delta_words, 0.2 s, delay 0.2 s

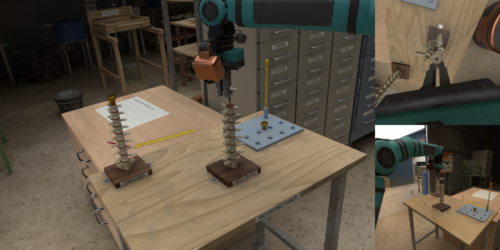R 70 319 858, -1 100 0, 84 0 -54, 10. Camera 605, -4 43 90, 99 10 0

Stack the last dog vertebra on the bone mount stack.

R right 2 down 2 away 1 tipaway 1 ccw 1 tipright 1 close 10
